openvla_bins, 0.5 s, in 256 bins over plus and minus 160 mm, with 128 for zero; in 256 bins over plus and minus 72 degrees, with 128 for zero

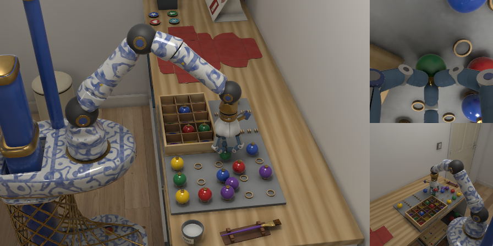R 144 97 1688, 0 78 63, 12 62 -77, 7, tips 0 -13 132, 11 6 132, -8 4 132. Base. Camera 1191, 0 -78 -63

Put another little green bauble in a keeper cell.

104 80 116 128 127 126 0 128 128 128 127 127 128 129 127 127 128 128 128
